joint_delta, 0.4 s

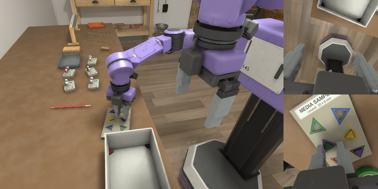R joints 86 12 96 48 47 110 129, 651 -108 44, 1 1 -100, 77 -64 1, 24. L joints 147 11 32 67 9 -107 57, 562 168 300, 0 0 -100, 0 -100 0, 94. Torso joints 650. Camera 763 374 520, -29 -74 -61, -94 35 2

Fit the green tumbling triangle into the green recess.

R498501498506497506517500
